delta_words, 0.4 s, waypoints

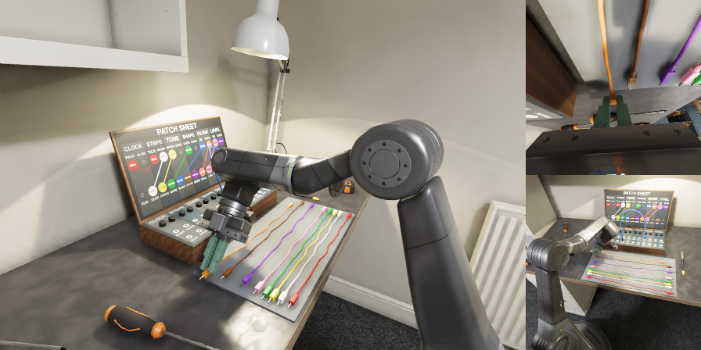R -100 407 520, -30 77 -56, 88 0 -48, 10. Camera 1183, 2 33 94, 100 -5 0

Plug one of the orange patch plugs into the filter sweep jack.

R right 15 down 10 away 27 tipnear 2 tipleft 1 open 10
